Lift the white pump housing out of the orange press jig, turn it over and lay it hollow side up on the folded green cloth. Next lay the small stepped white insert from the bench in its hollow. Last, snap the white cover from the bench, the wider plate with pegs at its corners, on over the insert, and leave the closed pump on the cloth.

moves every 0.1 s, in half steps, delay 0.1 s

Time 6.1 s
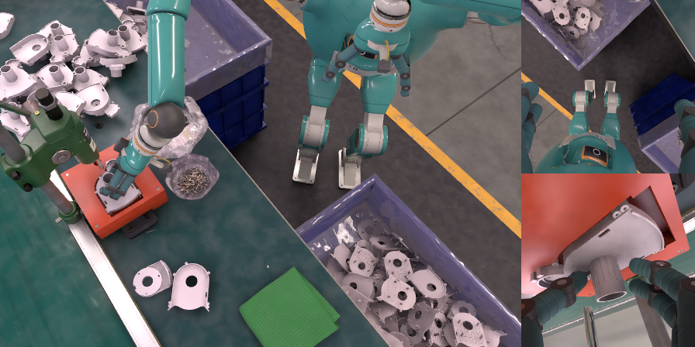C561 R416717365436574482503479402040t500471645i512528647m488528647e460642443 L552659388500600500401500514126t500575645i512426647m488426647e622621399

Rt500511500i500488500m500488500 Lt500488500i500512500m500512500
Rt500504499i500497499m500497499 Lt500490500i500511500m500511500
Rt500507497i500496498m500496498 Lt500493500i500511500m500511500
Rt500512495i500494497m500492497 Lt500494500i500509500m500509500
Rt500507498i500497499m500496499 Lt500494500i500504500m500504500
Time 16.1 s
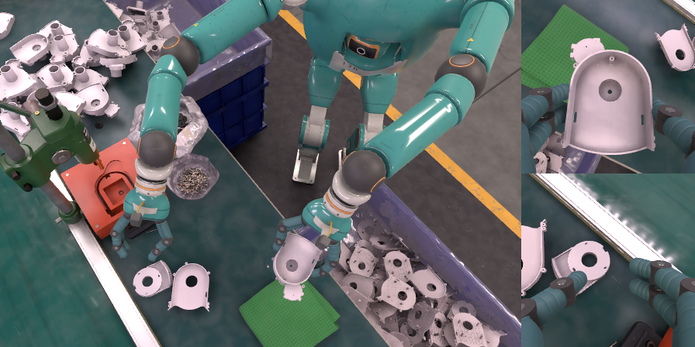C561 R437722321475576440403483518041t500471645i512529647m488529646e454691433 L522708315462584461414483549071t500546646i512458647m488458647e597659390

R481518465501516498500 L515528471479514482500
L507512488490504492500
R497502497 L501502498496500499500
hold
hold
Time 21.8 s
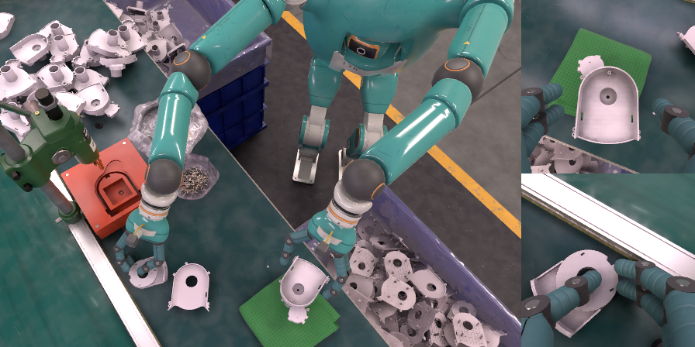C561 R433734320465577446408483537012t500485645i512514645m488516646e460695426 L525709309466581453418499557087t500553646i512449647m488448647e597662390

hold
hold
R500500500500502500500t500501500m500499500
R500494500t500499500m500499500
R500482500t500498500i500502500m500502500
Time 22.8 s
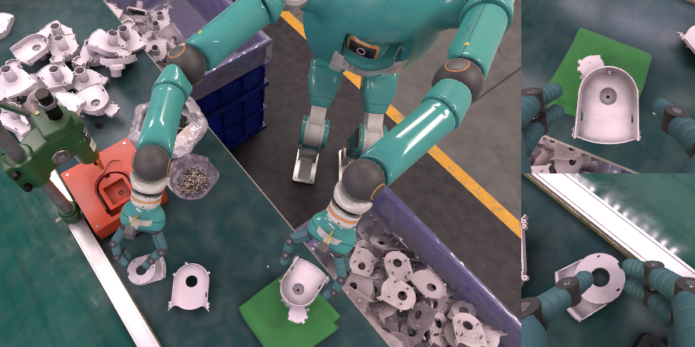C561 R436727321482579442402487513032t500475645i512523646m488525646e457693428 L525710309466581453418499557087t500553646i512449647m488448647e597662390

R529492498494432493500
R529494498489438494500
R522496499491454497500
R513498499492470499500
R507500498496484499500
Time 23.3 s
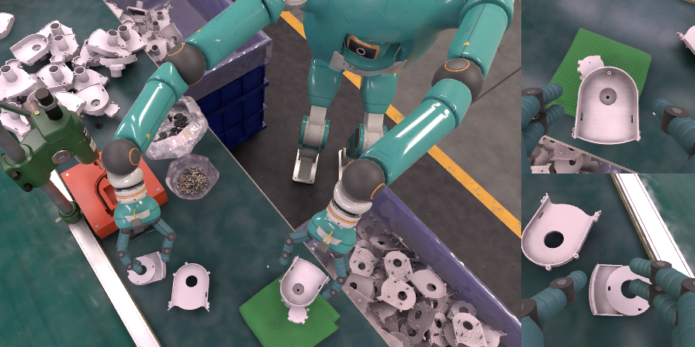C561 R444725321519575437408491463041t500470646i512528646m488529646e457692428 L525709309466581453418499557087t500553646i512449647m488448647e597662390

hold
hold
hold
R498514499500508500500
R497530497500512500500
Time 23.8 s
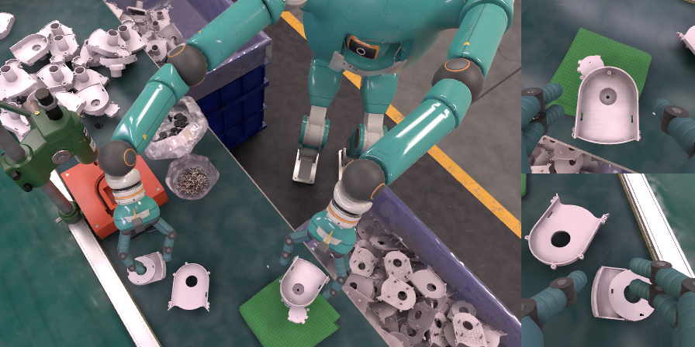C561 R445726320521574437409491459041t500470646i512529646m488529646e458691427 L525709309466581453418499557087t500553646i512449647m488448647e597662390

R499534497500510500500
R501530498
R500524500
R498520499
hold
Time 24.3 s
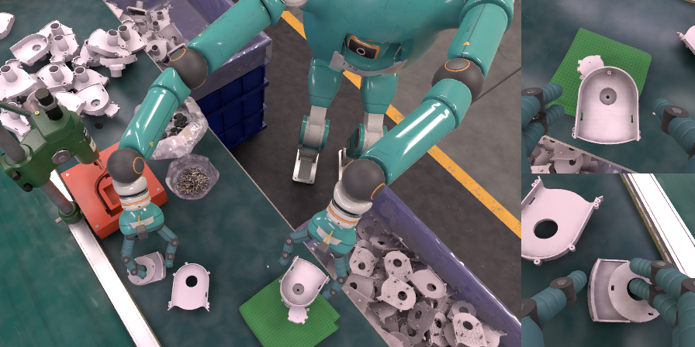C561 R444734320518574435407491465041t500470646i512529646m488529646e458696428 L525709309466581453418499557087t500553646i512449647m488448647e597662390

Rm500501501
R502504501
hold
hold
Rt500505500i500497501m500497501
R500502500t500512500i500489501m500489501
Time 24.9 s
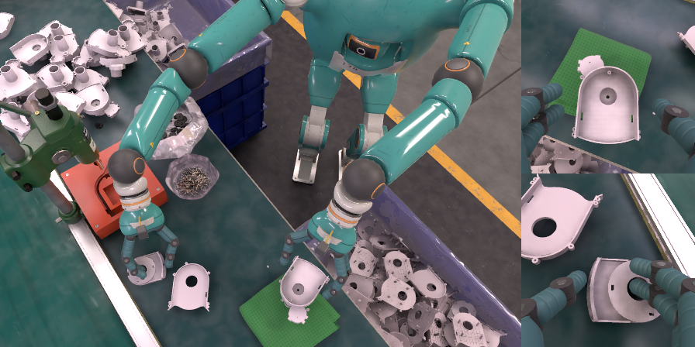C561 R444734320517574435407491465041t500470646i512529646m488529646e458696428 L525709309466581453418499557087t500553646i512449647m488448647e597662390

Ri500488500m500488500
Rt500503499i500498499m500496499
Rt500502498i500502499m500496498
hold
Rt500506499i500497500m500491499
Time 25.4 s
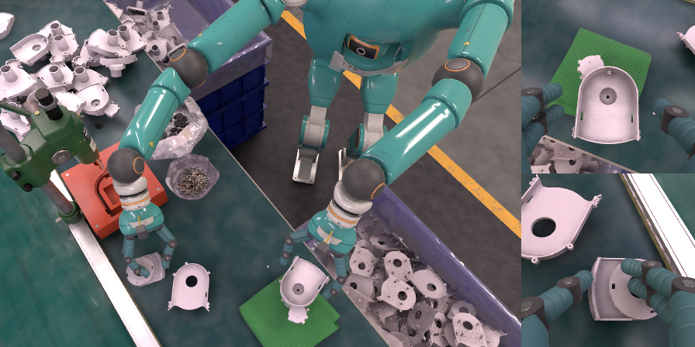C561 R444734320517574435407491465031t500476646i512521646m488527647e458696428 L525709309466581453418499557087t500553646i512449647m488448647e597662390

R503506499
hold
R503506499
hold
hold
R503486499 L511494500
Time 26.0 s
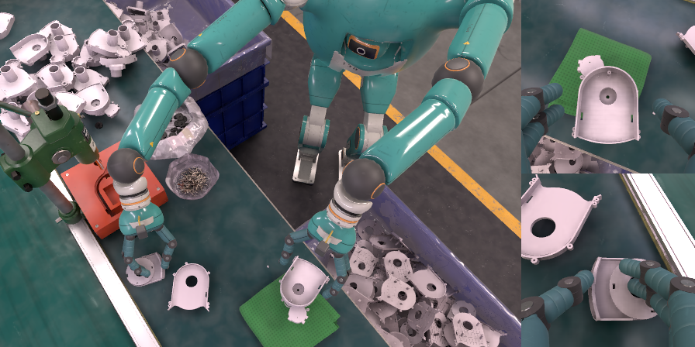C561 R444734320517574435407491465028t500477646i512519646m488527648e458696428 L525709309466581453418499557087t500553646i512449647m488448647e597662390

R504464500 L523486502
R517440500500496500500t500504499m500492498 L544474508
R540432502502490501500 L563464515
R578446501502478501500 L579456516
R611466500504470501500e510502489 L583456518e598438495
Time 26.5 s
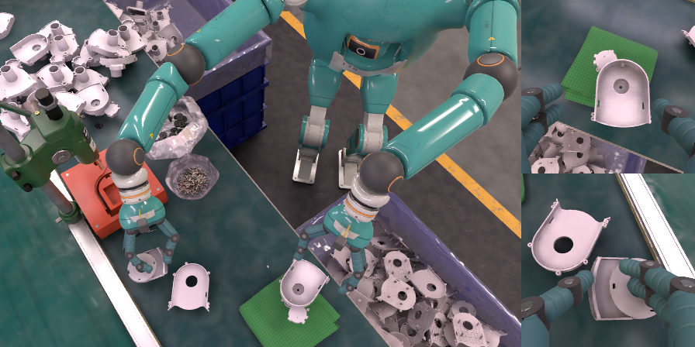C561 R448723320519575436408491461028t500477646i512518646m488526648e457691428 L534704311466581452418499557087t500553646i512449647m488448647e611652386

R625474501504466501500e518506481 L579458518
R630472501502462501500e523504477 L568462517
R628474500500460500500 L549472512
R628478500501460498500 L530484505
R626476499499460497500 L514492503
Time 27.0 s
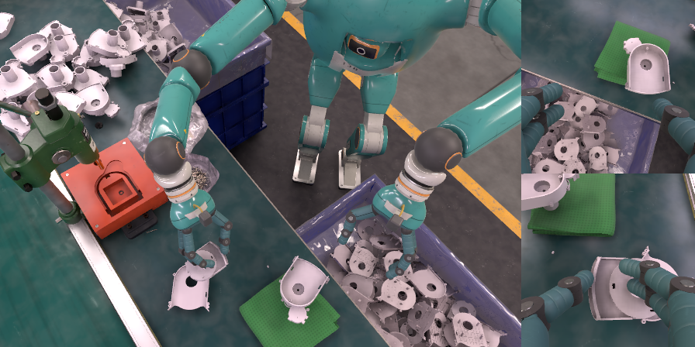C561 R482715321538576447426491434028t500477646i512518646m488526648e462692423 L554694315466581453418499557087t500553646i512449647m488448647e633640387

R620476497499460497500 L504498501
R591482497499468497500
R558488498497478497500
R528494500
hold
